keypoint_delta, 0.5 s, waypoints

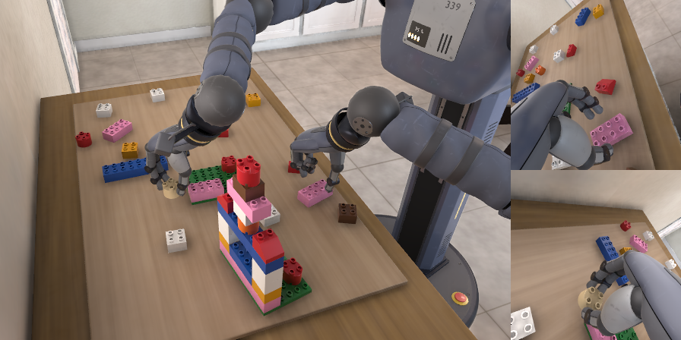R -143 505 602, 0 100 0, -84 0 54, 24, tips 15 27 124, 24 65 125, 5 65 125, -10 40 60, -21 40 54. L 123 516 641, 1 100 0, 60 -1 -80, 43, tips 15 -18 125, 24 -76 125, 6 -76 125, -10 -40 66, -22 -40 59. Base. Camera 576, 1 62 79, 100 -1 0

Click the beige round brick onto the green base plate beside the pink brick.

R491496558480499501520500500t503527491i498486495m500488495r499502497l500502496 L500500500502500497497500504t500500500i500500500m500500500r500500500l500500500
